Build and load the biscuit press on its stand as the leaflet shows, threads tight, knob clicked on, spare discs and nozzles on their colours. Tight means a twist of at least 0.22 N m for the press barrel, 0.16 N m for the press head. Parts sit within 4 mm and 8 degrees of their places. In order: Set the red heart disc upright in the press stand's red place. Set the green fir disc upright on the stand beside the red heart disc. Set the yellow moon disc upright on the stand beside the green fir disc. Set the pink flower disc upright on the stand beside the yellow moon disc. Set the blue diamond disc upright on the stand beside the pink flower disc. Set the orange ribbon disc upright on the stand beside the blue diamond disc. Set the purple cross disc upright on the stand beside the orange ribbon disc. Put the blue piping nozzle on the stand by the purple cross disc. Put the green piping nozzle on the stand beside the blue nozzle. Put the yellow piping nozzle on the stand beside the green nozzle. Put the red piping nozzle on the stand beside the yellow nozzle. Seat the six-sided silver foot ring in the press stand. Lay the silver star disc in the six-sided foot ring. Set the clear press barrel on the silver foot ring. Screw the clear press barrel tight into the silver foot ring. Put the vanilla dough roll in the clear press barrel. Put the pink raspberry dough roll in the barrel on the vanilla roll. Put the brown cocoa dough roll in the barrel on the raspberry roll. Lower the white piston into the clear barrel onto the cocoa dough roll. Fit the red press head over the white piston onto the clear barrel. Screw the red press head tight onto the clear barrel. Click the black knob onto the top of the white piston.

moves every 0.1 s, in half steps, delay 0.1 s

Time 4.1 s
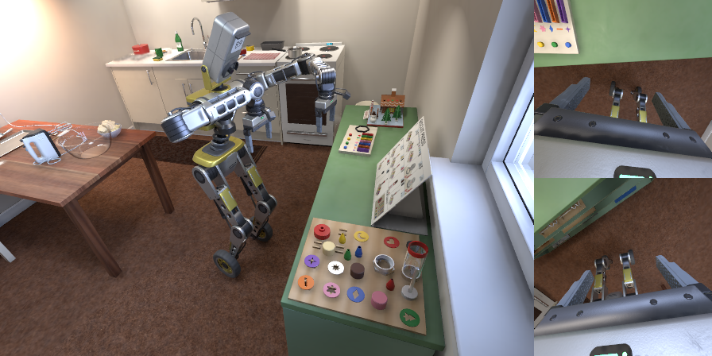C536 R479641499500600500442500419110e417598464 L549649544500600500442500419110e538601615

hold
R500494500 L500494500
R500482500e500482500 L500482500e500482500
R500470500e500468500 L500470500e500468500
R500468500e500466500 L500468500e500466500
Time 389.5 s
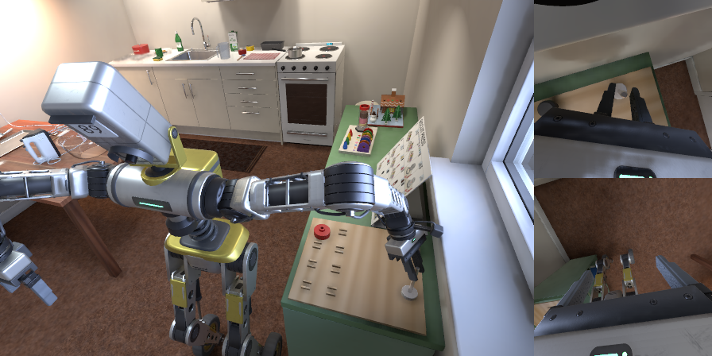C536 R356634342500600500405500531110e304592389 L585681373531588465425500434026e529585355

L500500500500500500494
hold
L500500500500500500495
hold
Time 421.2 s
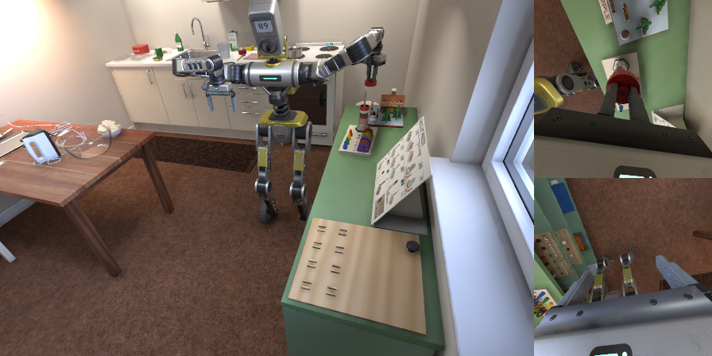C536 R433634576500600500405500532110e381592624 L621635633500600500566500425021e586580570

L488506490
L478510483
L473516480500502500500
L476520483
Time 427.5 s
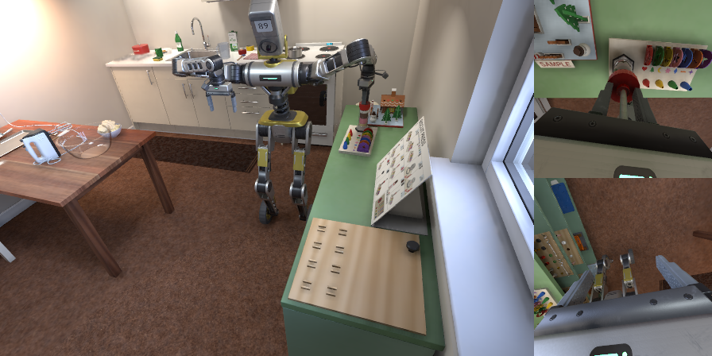C536 R433634576500600500405500532110e381592624 L615662629500600500455500411036e585581568

L500500500500396500500e501502502
L502500501500396500500
L500500500500394500500e499498502
L500500500500394500500e501498502
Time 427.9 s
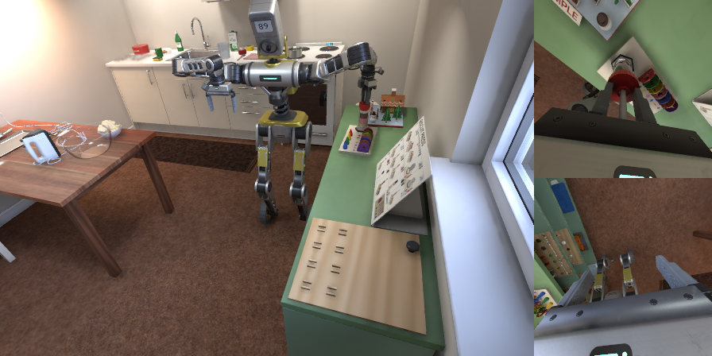C536 R433634576500600500405500532110e381592624 L615662629500600500530500405036e585584567

L500500500500396500500
L500500500500396500500e501498502
L501502498500394500500
L500500500500394500500e500504500
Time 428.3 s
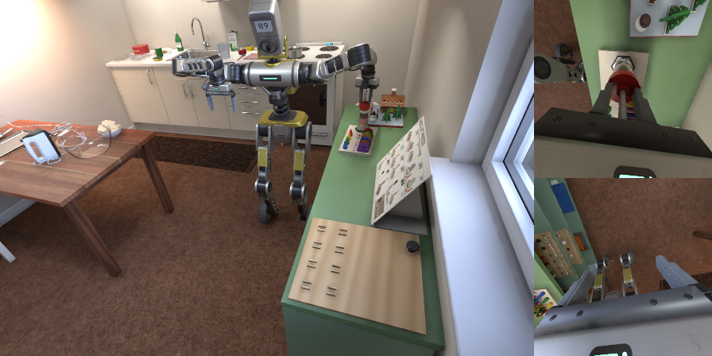C536 R433634576500600500405500532110e381592624 L615662629500600500584500445036e586584567

L500500500500394500500e499496504
L500500500500396500500
L500500500500396500500e500498500
L500500500500398500500e499496502
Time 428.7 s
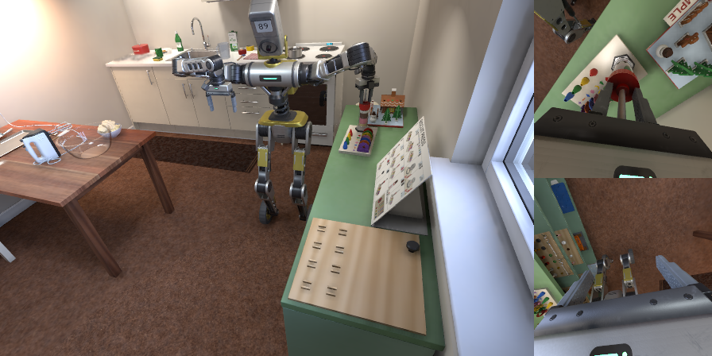C536 R433634576500600500405500532110e381592624 L615662628500600500595500530036e586584567

L500500500500416500500
L500500500500436500500
L500502500500452500500
L500504500500462500500e501496502
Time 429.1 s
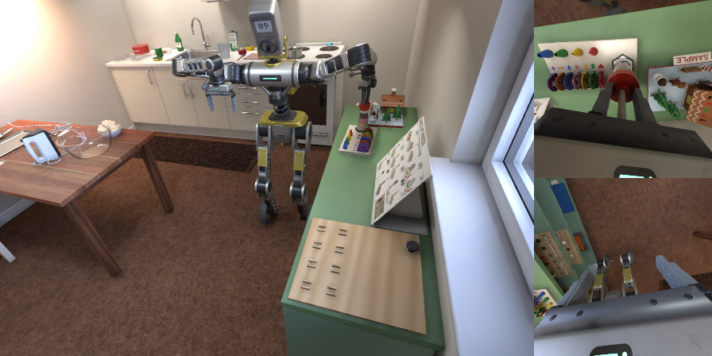C536 R433634576500600500405500532110e381592624 L615662629500600500559500581036e586585567

L500504500500478500500
hold
hold
L500500500500502500464
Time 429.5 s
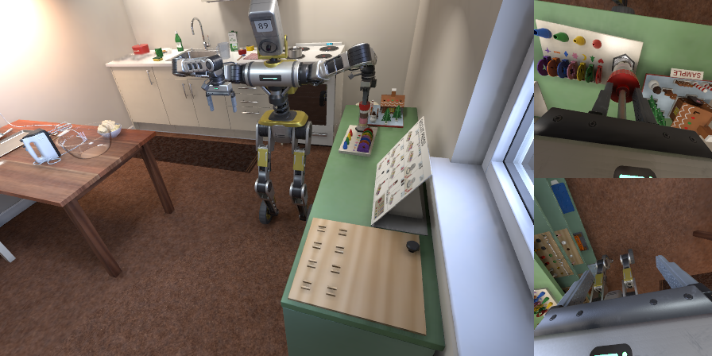C536 R433634576500600500405500532110e381592624 L615663629500600500544500590036e586585567

hold
hold
hold
L500502500500506500500
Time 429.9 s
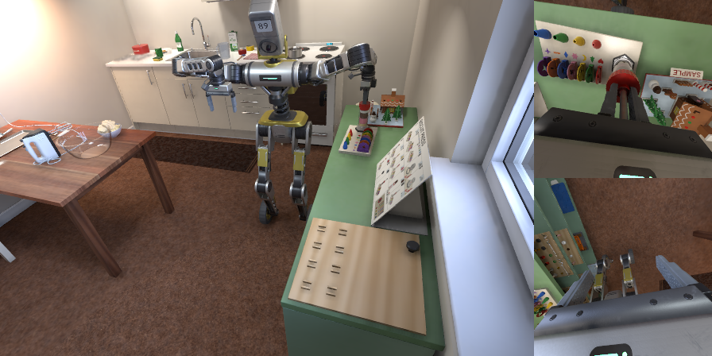C536 R433634576500600500405500532110e381592624 L615663628500600500544500590020e586585567

L500502500500542500500
L500502500500580500500
L500502500500598500500
L500502500500602500500
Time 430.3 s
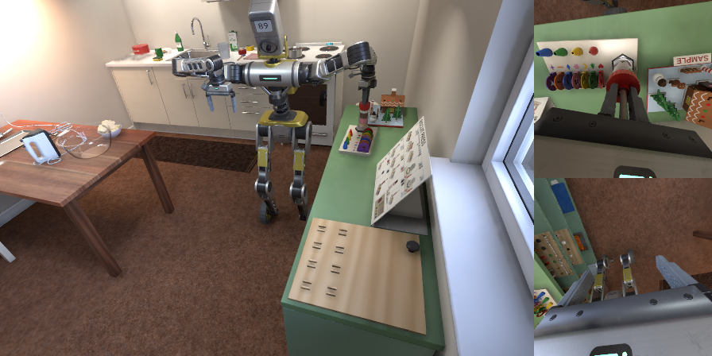C536 R433634576500600500405500532110e381592624 L615663628500600500569500572020e585582568

L500502500500604500500
L502502501500602500500
L502502501500602500500e499480516
L502502501500602500500e501496504
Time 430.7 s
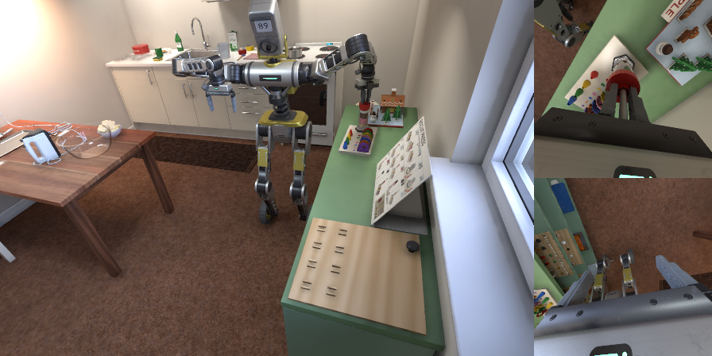C536 R433634576500600500405500532110e381592624 L615663628500600500600500505020e584576571

L502502501500602500500
L502502501500604500500e502502501
L502502501500604500500e500502500
L502502501500602500500e501506496
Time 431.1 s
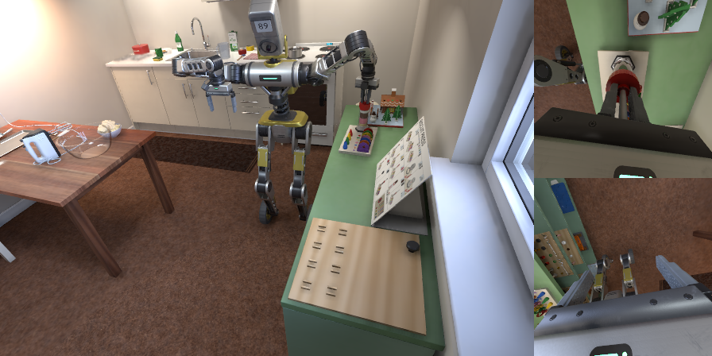C536 R433634576500600500405500532110e381592624 L615663628500600500575500434020e584575573

L500502500500602500500e500498500
L500502500498602499500e502500501
L500502500498604499500e501498502
L502502501500604500500e501502498
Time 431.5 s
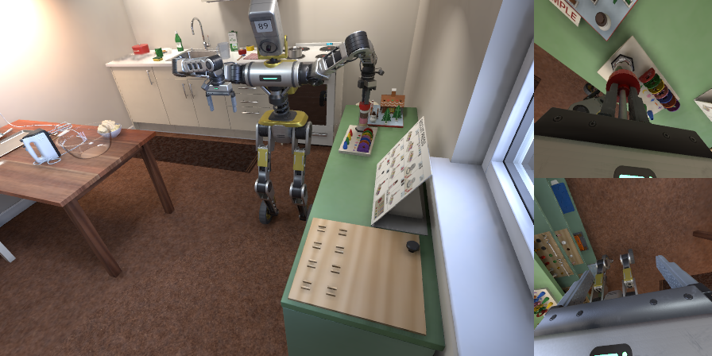C536 R433634576500600500405500532110e381592624 L615663629500600500509500400020e584575573

L502502499501602498500e501500498
L502502501501602498500e499496504
L500502500500602500500e500500500
L500502500500604500500e500500500
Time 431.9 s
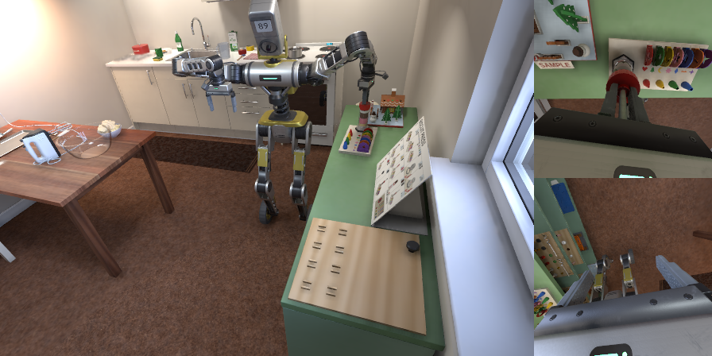C536 R433634576500600500405500532110e381592624 L615663629500600500438500422020e584575573

L500502500500604500500e502504499
L500502500500600500500
L501502498500580500500e497486510
L501502498500558500500
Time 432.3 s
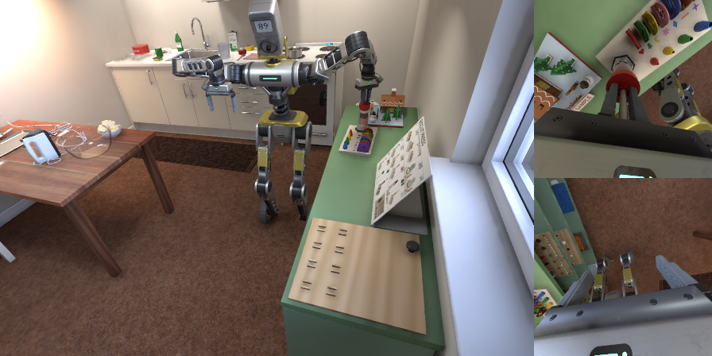C536 R433634576500600500405500532110e381592624 L615663629500600500401500486020e584574573

L500502500500532500500
hold
hold
L501502498500500500516
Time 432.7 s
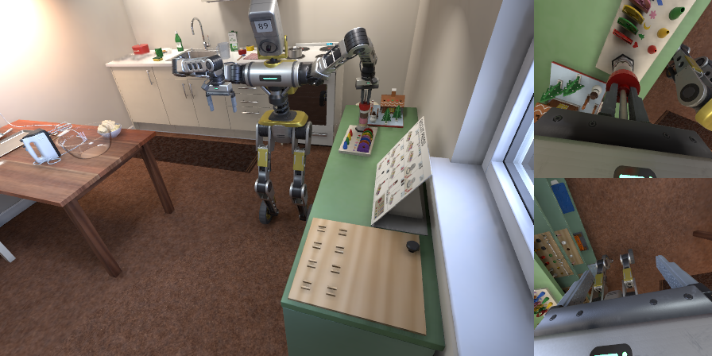C536 R433634576500600500405500532110e381592624 L615663629500600500401500513020e584572575

hold
L500500500
hold
L500500500500496500500
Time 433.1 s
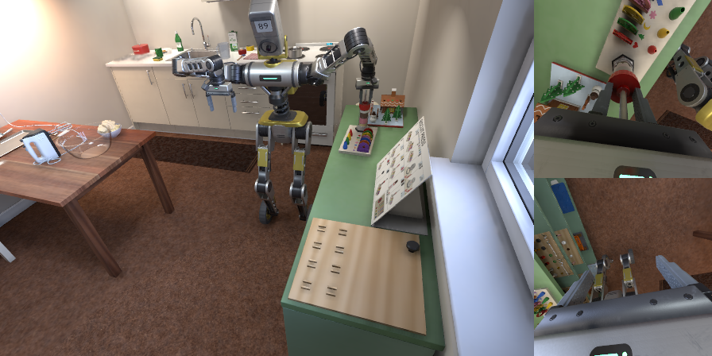C536 R433634576500600500405500532110e381592624 L615663628500600500401500514036e584572575

L500498500500484500500
L500496500500466500500
L500496500500436500500
L502498501500410500500e506530479
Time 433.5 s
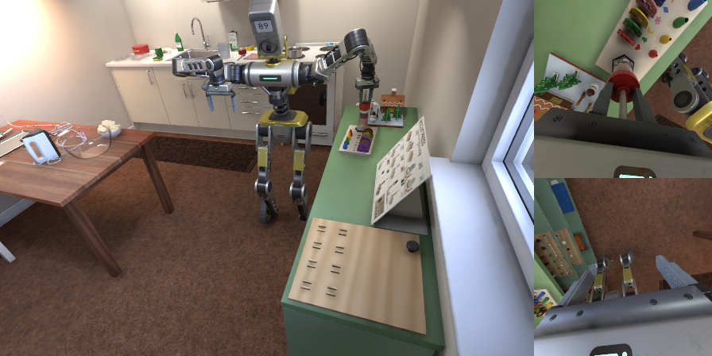C536 R433634576500600500405500532110e381592624 L615663628500600500400500495036e584573574

L500500500500398500500
L500502500500394500500
L500502500500394500500
L500500500500396500500e506530485
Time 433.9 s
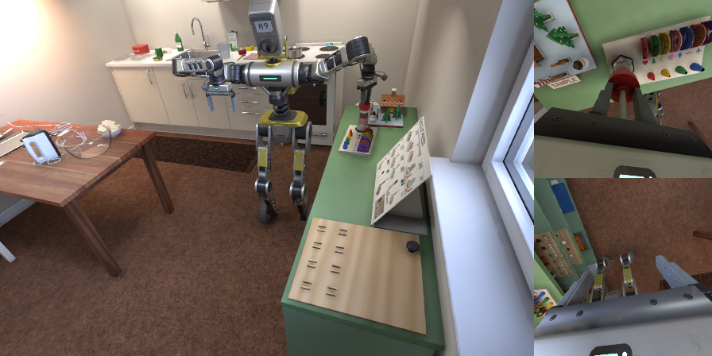C536 R433634576500600500405500532110e381592624 L615663628500600500431500428036e585579570

L500500500498396499500
L500500500498394499500
L500500500499394502500e502502501
L500500500499396502500
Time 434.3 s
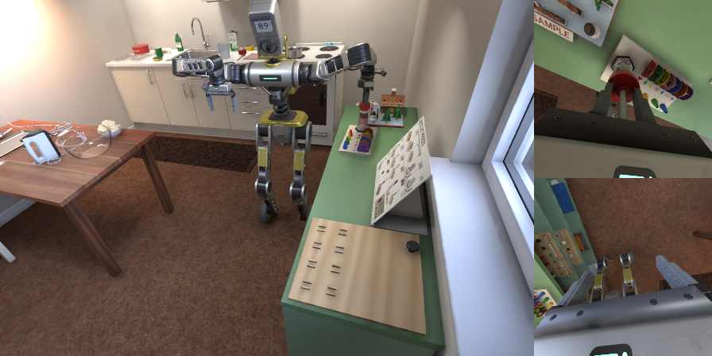C536 R433634576500600500405500532110e381592624 L615663628500600500502500400036e586584567

L500500500500396500500e499498502
L500500500500394500500e499496502
L500500500500394500500
L500500500500394500500e499498502
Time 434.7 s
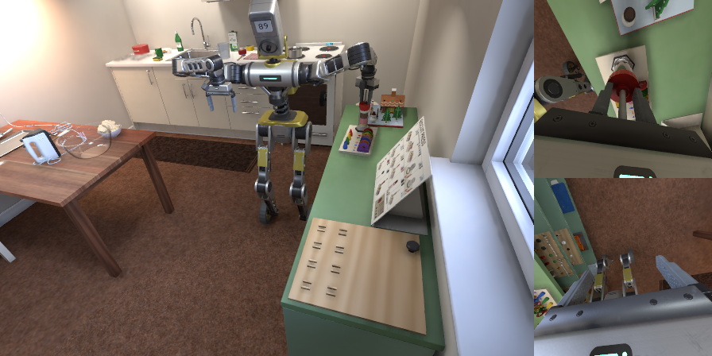C536 R433634576500600500405500532110e381592624 L615663628500600500565500424036e586584567

L500500500500396500500
L500500500500396500500e501502498
L500500500500394500500e499494502
L500500500500394500500
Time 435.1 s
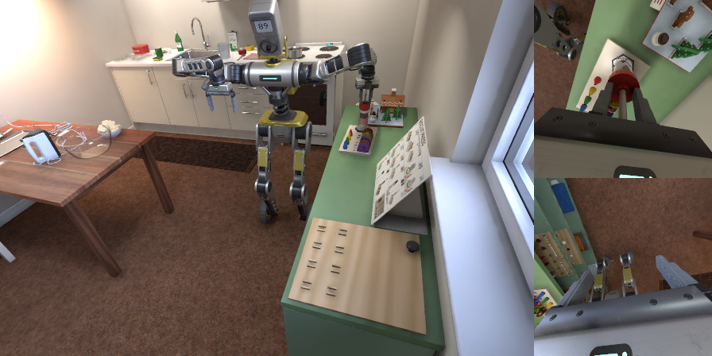C536 R433634576500600500405500532110e381592624 L615663628500600500600500501036e586585567

L500500500500396500500e499500502
L500500500499398502500e499496502
L500500500500416500500
L500500500500438500500
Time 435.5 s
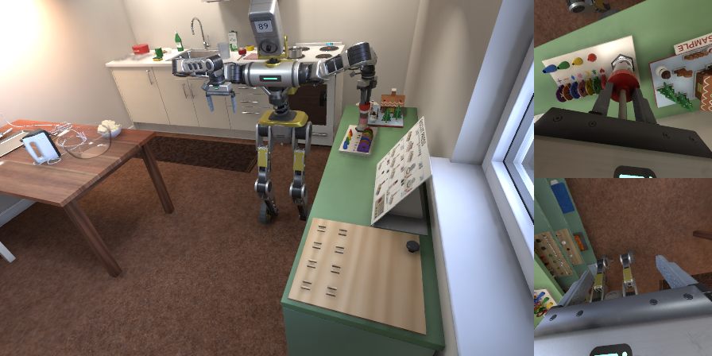C536 R433634576500600500405500532110e381592624 L615663628500600500577500564036e586584567

L500502500500452500500
L500504500500462500500e501496502
L500504500500478500500
hold
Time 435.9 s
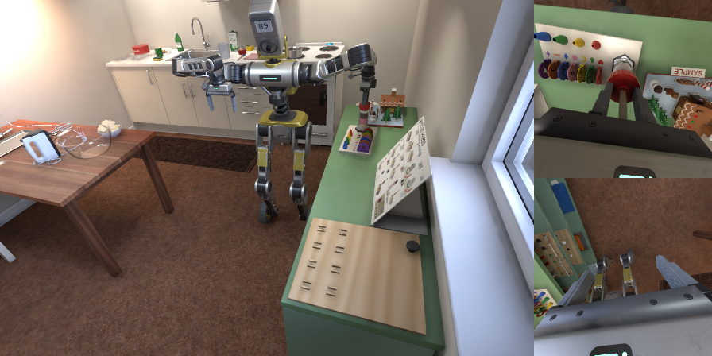C536 R433634576500600500405500532110e381592624 L615663628500600500545500589036e586585567

hold
L500500500500500500464
hold
hold
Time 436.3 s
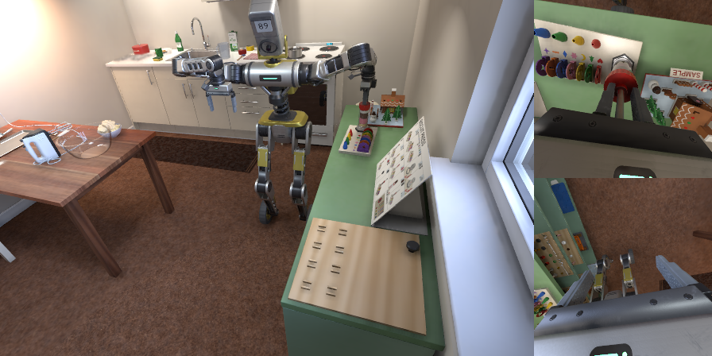C536 R433634576500600500405500532110e381592624 L615663629500600500544500590021e586584567

hold
L500502500499508502500
L500502500499544502500
L500502500500580500500
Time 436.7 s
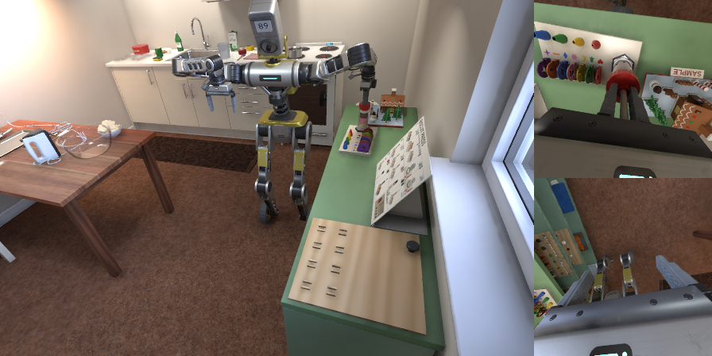C536 R433634576500600500405500532110e381592624 L615663629500600500549500587021e586584567

L500502500498598499500
L500502500500602500500
L500502500500604500500
L500502500500604500500
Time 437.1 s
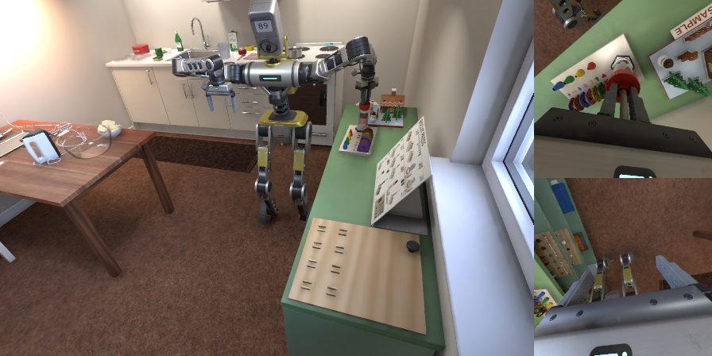C536 R433634576500600500405500532110e381592624 L615663628500600500594500533021e585579570

L500502500500602500500
L500502500500602500500e500494506
L502502501500602500500e502502501
L502502501500602500500e503508497
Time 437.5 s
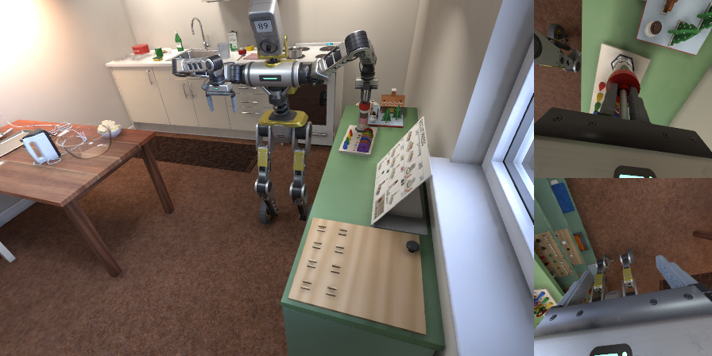C536 R433634576500600500405500532110e381592624 L615663628500600499591499458021e584574573

L502502501500604500500e502500501
L502502501500604500500e503506497
L502502501500602500500
L500502500501602498500e500500500
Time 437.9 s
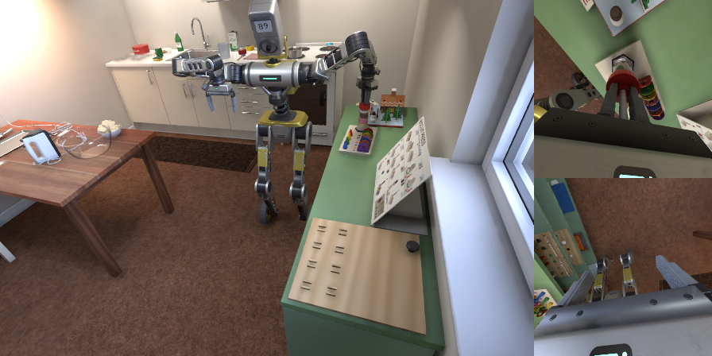C536 R433634576500600500405500532110e381592624 L615663628500600499537499407021e585575573

L500502500501604498500e499502498
L502502501500602500500e503506497
L502502501500602500500e501502498
L502502501501604498500e499494504
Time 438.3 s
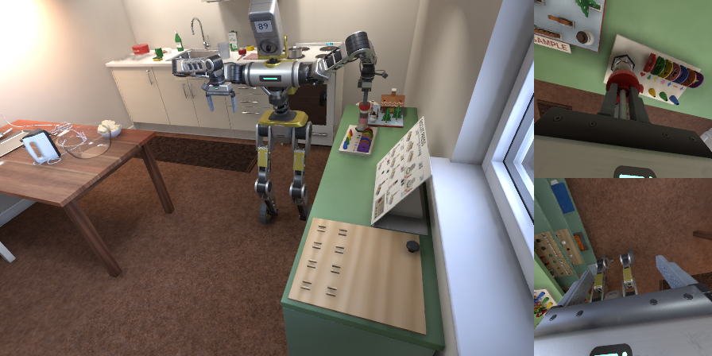C536 R433634576500600500405500532110e381592624 L615663629499600499463499407021e585575573

L502502499501604498500e498498499
L502502499501602498500
L502502499501602498500e500500500
L502502501499600498500e500500500
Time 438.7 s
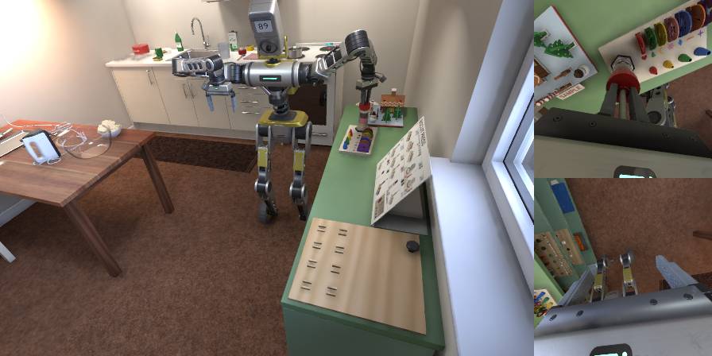C536 R433634576500600500405500532110e381592624 L615664629500600500409500459021e584574573

L502502501500582500500
L501502498500558500500
L501502498501532498500
hold
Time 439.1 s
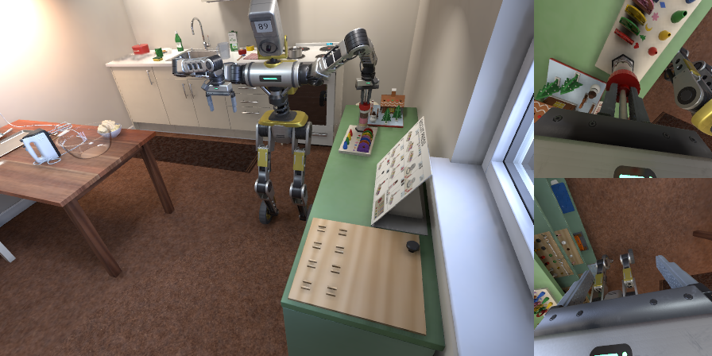C536 R433634576500600500405500532110e381592624 L615664629499600500400499508021e584573574

hold
L500502500498500499515
hold
hold
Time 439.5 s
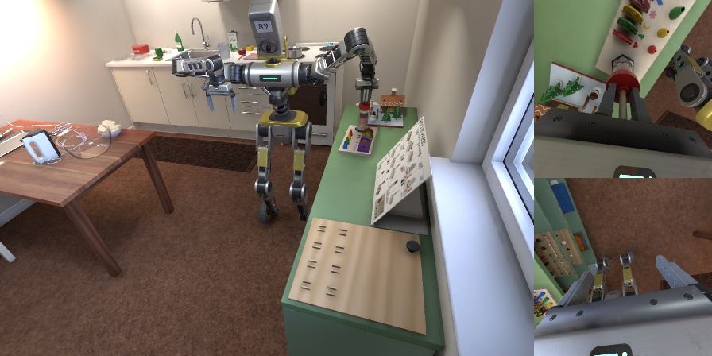C536 R433634576500600500405500532110e381592624 L615664628500600499401500514036e584572575

hold
L500500500500496500500
L500498500500484500500
L500496500500466500500
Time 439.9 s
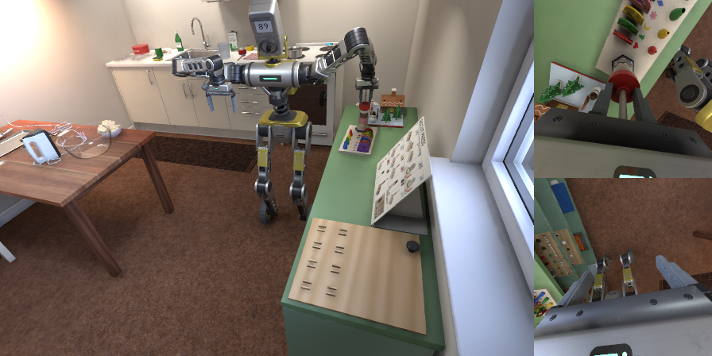C536 R433634576500600500405500532110e381592624 L615664628500600499401500513036e584572575

L500496500500436500500
L500498500500410500500e507530477
L500500500500398500500
L502502501499396502500
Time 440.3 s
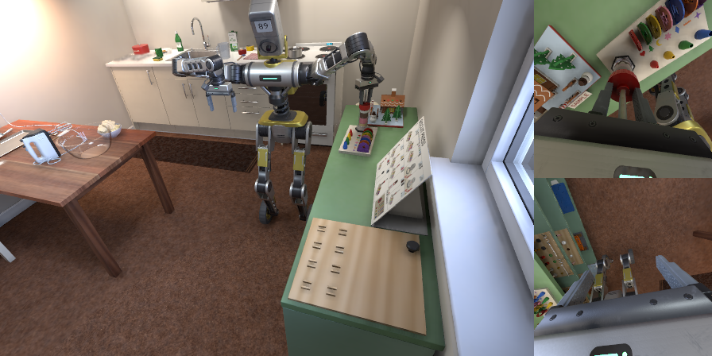C536 R433634576500600500405500532110e381592624 L615663629500600500408500460036e584576572

L500502500499398502500
L500500500500398500500e503530482
L500500500500396500500
L500500500500396500500
